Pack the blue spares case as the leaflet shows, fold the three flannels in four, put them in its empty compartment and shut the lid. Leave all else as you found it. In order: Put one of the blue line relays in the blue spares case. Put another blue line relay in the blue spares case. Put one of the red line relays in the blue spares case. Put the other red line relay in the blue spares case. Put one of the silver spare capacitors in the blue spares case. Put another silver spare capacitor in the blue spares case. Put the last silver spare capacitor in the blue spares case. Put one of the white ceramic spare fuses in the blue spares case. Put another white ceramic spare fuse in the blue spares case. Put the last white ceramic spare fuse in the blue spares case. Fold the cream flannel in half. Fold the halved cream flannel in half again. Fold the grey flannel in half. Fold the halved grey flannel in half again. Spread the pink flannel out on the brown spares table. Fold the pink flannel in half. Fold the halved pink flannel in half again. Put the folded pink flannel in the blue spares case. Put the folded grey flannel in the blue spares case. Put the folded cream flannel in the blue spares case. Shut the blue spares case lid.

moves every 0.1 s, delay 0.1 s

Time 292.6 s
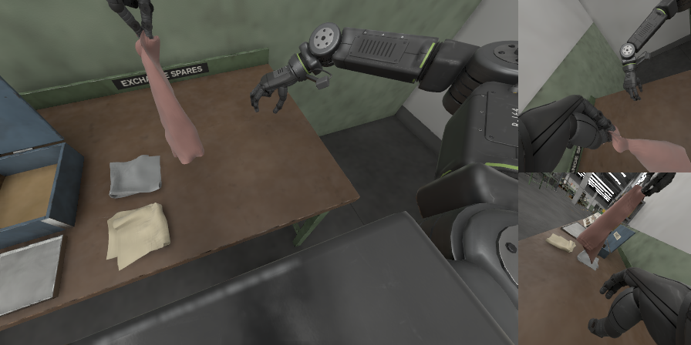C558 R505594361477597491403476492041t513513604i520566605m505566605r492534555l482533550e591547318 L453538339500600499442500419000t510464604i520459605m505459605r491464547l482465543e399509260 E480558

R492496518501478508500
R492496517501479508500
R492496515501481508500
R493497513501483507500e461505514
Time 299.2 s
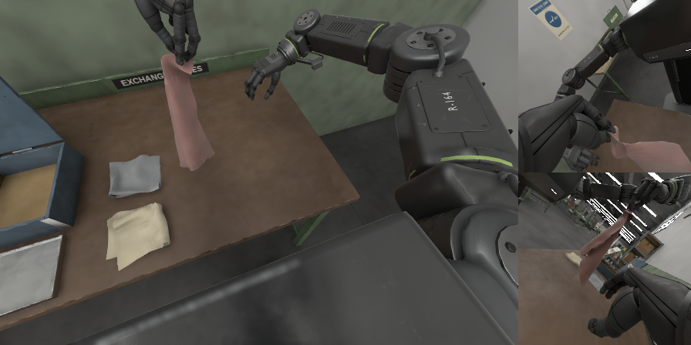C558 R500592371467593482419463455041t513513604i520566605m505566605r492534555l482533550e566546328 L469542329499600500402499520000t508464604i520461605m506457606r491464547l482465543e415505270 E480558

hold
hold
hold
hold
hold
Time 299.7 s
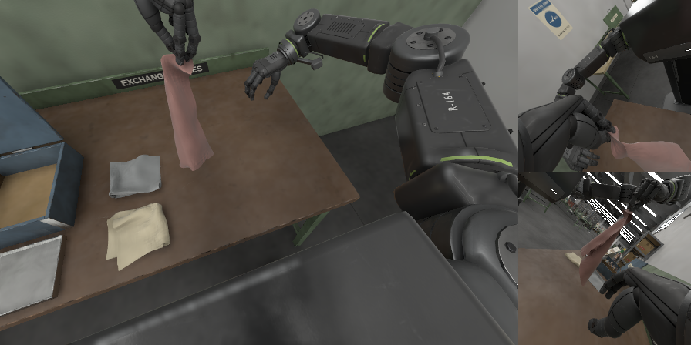C558 R500592371467593482419463455041t513513604i520566605m505566605r492534555l482533550e566546328 L469542329499600500402499520000t508464604i520461605m506457606r491464547l482465543e415505270 E480558

hold
hold
hold
hold
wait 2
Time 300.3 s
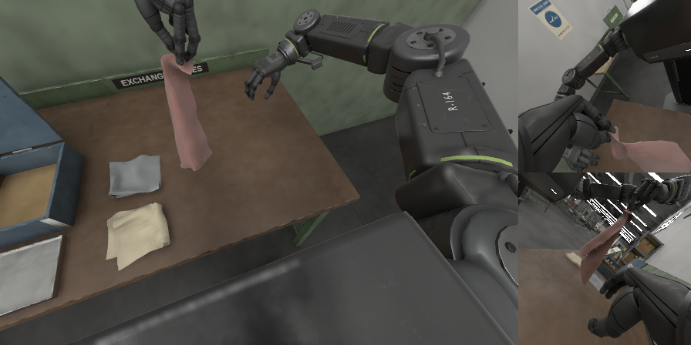C558 R500592371467593482419463455041t513513604i520566605m505566605r492534555l482533550e566546328 L469542329499600500402499520000t508464604i520461605m506457606r491464547l482465543e415505270 E480558

hold
hold
hold
hold
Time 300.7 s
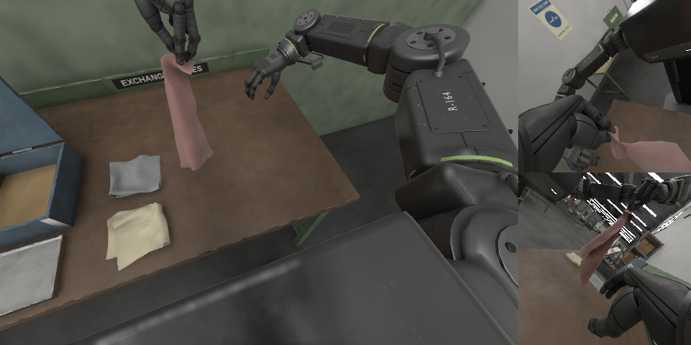C558 R500592371467593482419463455041t513513604i520566605m505566605r492534555l482533550e566546328 L469542329499600500402499520000t508464604i520461605m506457606r491464547l482465543e415505270 E480558

hold
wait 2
R500499496498502499500t500501500
R499500494496504498500t500507500i500494500m500494500
R498500491492508497500i500492500m500492500e508505498
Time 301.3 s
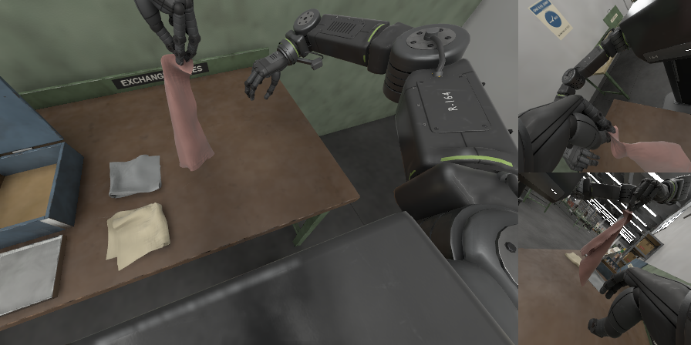C558 R500592371468593482419463455040t513513604i520566605m505566605r492534555l482533550e567546328 L469542329499600500402499520000t508464604i520461605m506457606r491464547l482465543e415505270 E480558

R497501488490511496500t500509499i500496500m500496500r500500499e512508498
R496501485487514494500t500500501r500500501e518510494
R496501483486515493500t500503500i500496500m500496500e519510494
R496501482485516493500i500496500r500500501e519508494
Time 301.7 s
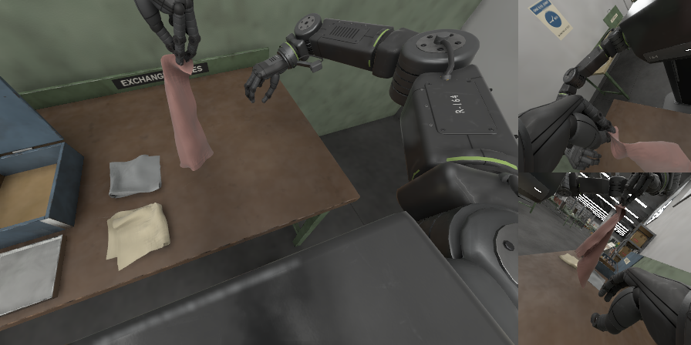C558 R499592367470592474412463471028t513520604i520560605m505561605r492534555l482533550e573549327 L469542329500600500402499520000t508464604i520461605m506457606r491464547l482465543e415505270 E480558

R496501482485517493500e518506494
R495501482485517494500t501513497i500496499m500496499r500500499l500500499e518505493
R495502482485517493500t500501500i500499500m500499500l501500500e517507493 Le501503502
R496501481485517493500t501509498i500496499m500496499r500500499l500500499e516507493
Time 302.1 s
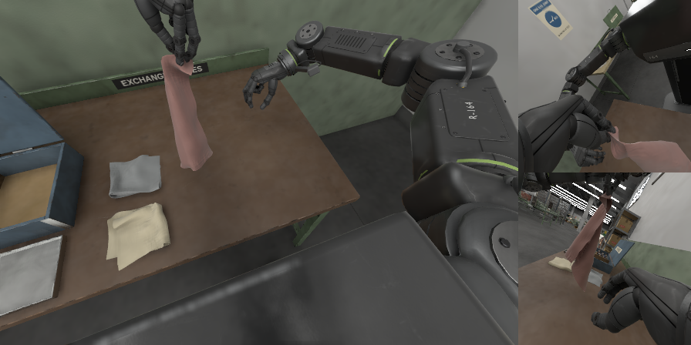C558 R498593361471589464406467494015t513527603i520555605m505555604r492534556l482533550e579550324 L469542330499600500402499520000t508464604i520461605m506457606r491464547l482465543e415505270 E480558

R496501481484517493500t499495502i500501501m500501501l500500501e515508493 Le500503502
R496501482484517493500t499496501e514506493
R496502483485517494500t499494501r500500501e512507493 Le500500502
R495502483485517493500e512506493
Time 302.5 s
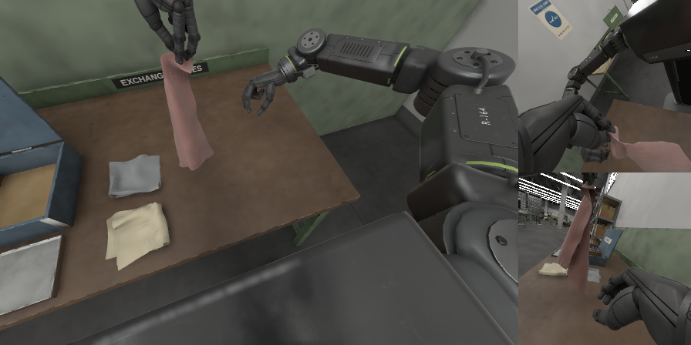C558 R497593356470584454405476518018t513525604i520555605m505555605r492534555l482533550e584552321 L469542330499600500402499520000t508464604i520461605m506457606r491464547l482465543e415505270 E480558

R495502483485517494500
R494502483484516495500
R493502484484516499500
R493503484484516503500
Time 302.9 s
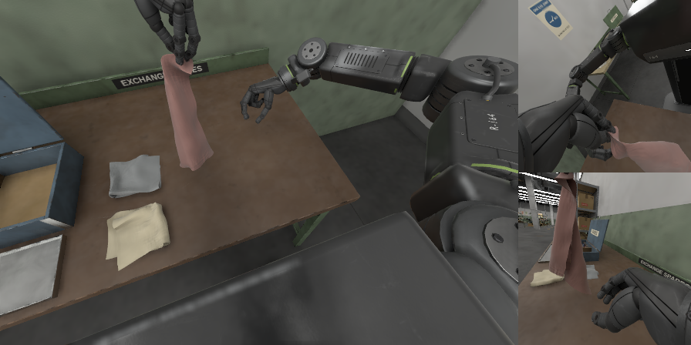C558 R495594350466577446409487539020t512523604i520555606m505556605r492534556l482533550e588553319 L469542330499600500402499520000t508464604i520461605m506457606r491464547l482465543e415505271 E480558

R492504483485516507500
R492504482485515509500e514517489
R491504482485515510500e512521489
R490504483485515511500e512523488
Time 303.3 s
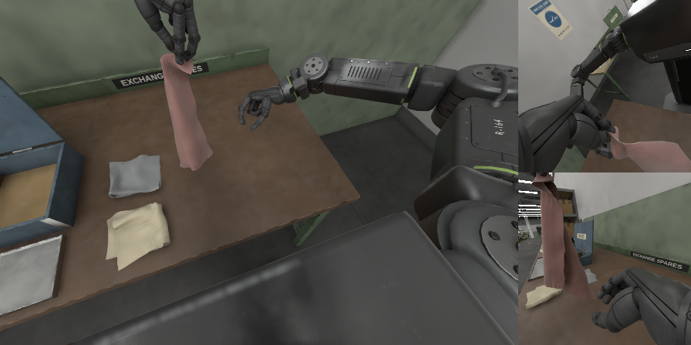C558 R492595346453566442417490555020t512523604i520555606m505556605r492534556l482533550e592555317 L469542330500600500402499520000t508464604i520461605m506457606r491464547l482465543e415505270 E480558

R489504483485515511500e510524488
R489504483485515511500e510525487
R489505483485515511500e508526487
R489505483485515511500e507526487
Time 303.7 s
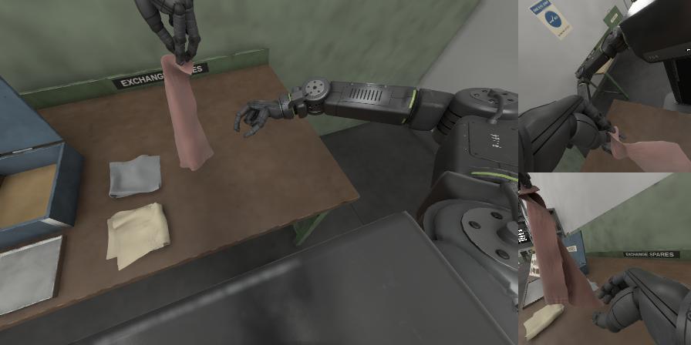C558 R488596340434547441430491571020t512523604i520555606m505556605r492534556l482533550e596565312 L469542330499600500402499520000t508464604i520461605m506457606r491464547l482465543e415505271 E480558

R489504483486515511500e505526487
R490504485487514510500e504525487
R492503487489512508500e503523488
R493503489491509507500
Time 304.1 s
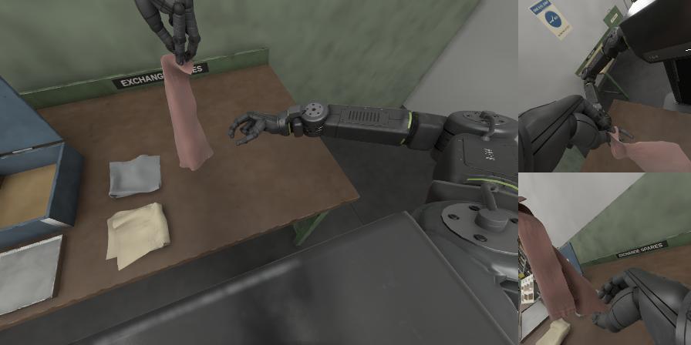C558 R484597335420530447444496583020t512523604i520555606m505556605r492534556l482533550e598573307 L469542330499600500402499520000t508464604i520461605m506457606r491464547l482465543e415505271 E480558

R495502491493507505500
hold
hold
hold
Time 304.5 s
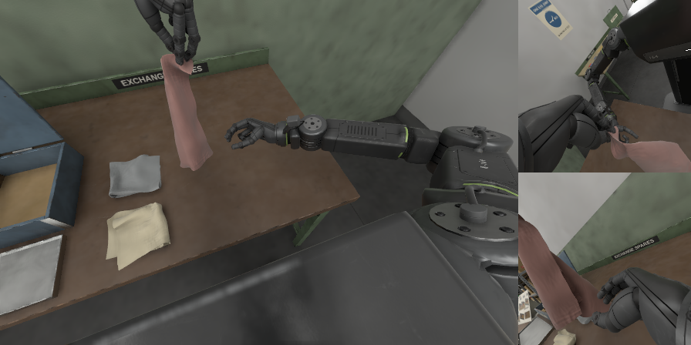C558 R483598333415522452450500587020t512523604i520555606m505556605r492534556l482533550e599576305 L469542330499600500402499520000t508464604i520461605m506457606r491464547l482465543e415505271 E480558

hold
R497499498499499501500
R495500497499498502500
R493501497498496503500e491516499
R491502496498494504500e489520499
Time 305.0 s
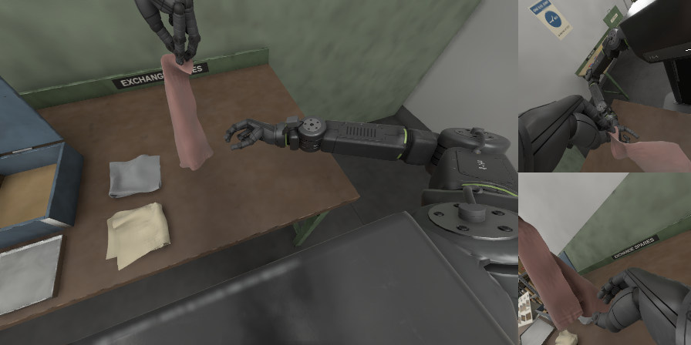C558 R482598333415520451450500587020t512523604i520555606m505556605r492534556l482533550e598577305 L469542330499600500402499520000t508464604i520461605m506457606r491464547l482465543e415505271 E480558

R489503496497492504500e486523499
R487503495497491505500 L499500498500501499500
R487503496496491505500
R487503495496491505500
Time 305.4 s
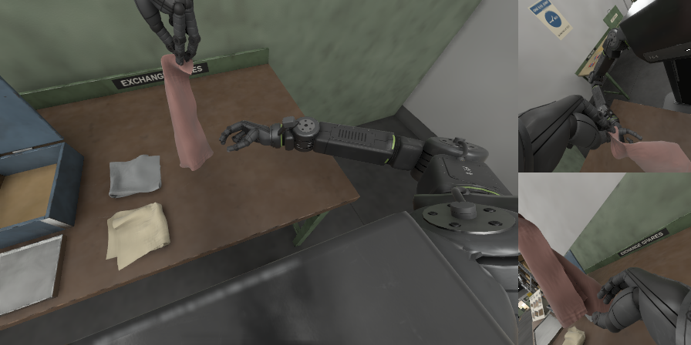C558 R478599331419514443442500581020t512523604i520555606m505556605r492534556l482533550e593586305 L469542330500600500402500520000t508464604i520461605m506457606r491464547l482465543e414505271 E480558

R487503494496492505500e481522499
R487503493497493505500e481522498
R487502492e484518498
R488501491e488512499
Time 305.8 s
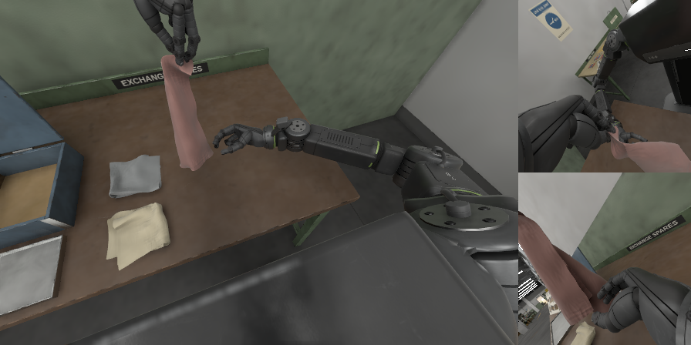C558 R475600330424507436435500576020t512523604i520555606m505556605r492534556l482533550e588591305 L469543330500600500402500521000t508464604i520461605m506457606r491464547l482465543e414505271 E480558

R489500490
R489499490 L500499499
R489499490500500500500
R489499490
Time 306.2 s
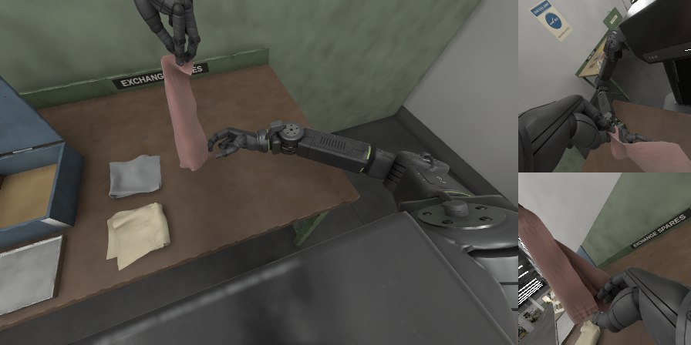C558 R471600327425505434434500575020t512523604i520555606m505556605r492534556l482533550e585594305 L469543330500600500402500521000t508464604i520461605m506457606r491464547l482465543e414505271 E480558

R490500490
R492499491
R493499493
R495499495
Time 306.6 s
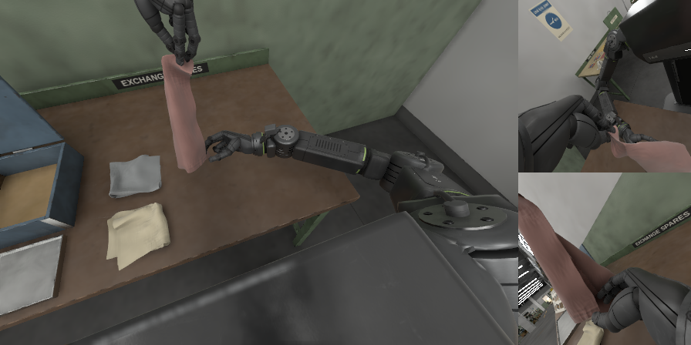C558 R468600324425505434434500575020t512523604i520555606m505556605r492534556l482533550e584595305 L469543330500600500402500521000t508464604i520461605m506457606r491464547l482465543e415505271 E480558

hold
hold
hold
hold
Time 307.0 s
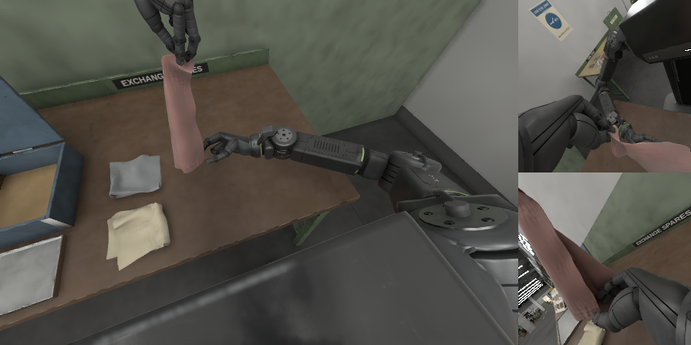C558 R467600323425505434434500575020t512523604i520555606m505556605r492534556l482533550e583595306 L469542330500600500402500521000t508464604i520461605m506457606r491464547l482465543e415505271 E480558

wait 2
R500500498
R500501498
R500502498
R499503499
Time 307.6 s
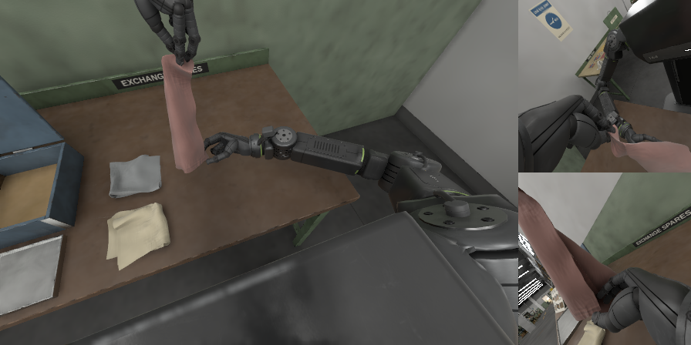C558 R467600323425505434434500575020t512523604i520555606m505556605r492534556l482533550e583595305 L469542330500600500402500521000t508464604i520461605m506457606r491464547l482465543e415505271 E480558

R499504499
R500504499
R500504499
R500503499
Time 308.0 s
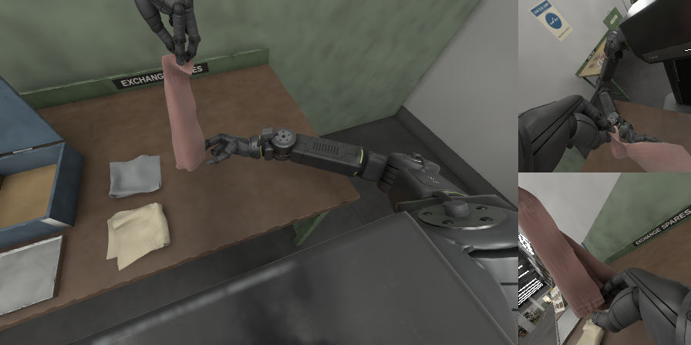C558 R467602323425505434434500575020t512523604i520555606m505556605r492534556l482533550e583596305 L469542330500600500402500521000t508464604i520461605m506457606r491464547l482465543e415505271 E480558

R500503499
hold
hold
hold
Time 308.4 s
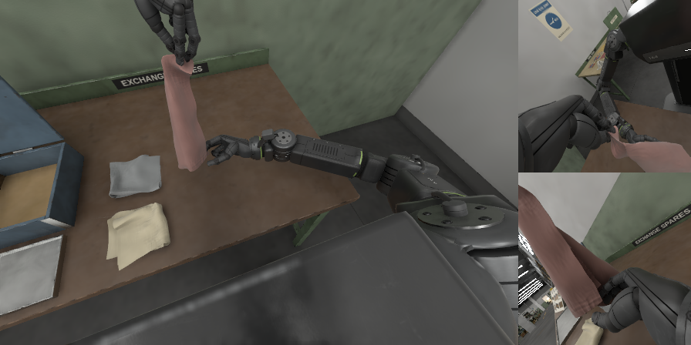C558 R467603323425505434434500575020t512523604i520555606m505556605r492534556l482533550e583597304 L469542330500600500402500521000t508464604i520461605m506457606r491464547l482465543e415505271 E480558

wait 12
R499499498
R499498498
R499497498
R499496498
R499495498
